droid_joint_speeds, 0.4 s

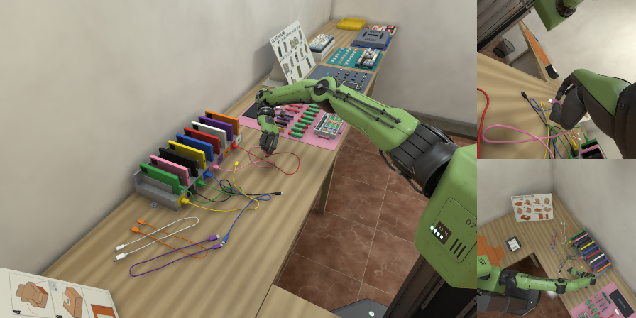R joints -47 91 40 109 23, 275 -574 112, 42 39 -82, 0 90 43, 0, tips 18 36 106, 19 59 108, 6 45 62, -10 43 55. Torso joints 620. Base. Camera 611 223 789, -22 -75 -63, -95 30 -2

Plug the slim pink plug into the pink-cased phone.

[0.05, -0.04, -0.04, 0.07, -0.99, 1.00, 0.000, -0.006, 0.004, -0.001, 0.008, 0.003, 0.000, 0.000, 0.000, 0.000, 0.000, 0.000, 0.000, 0.000, 0.000, 0.000]
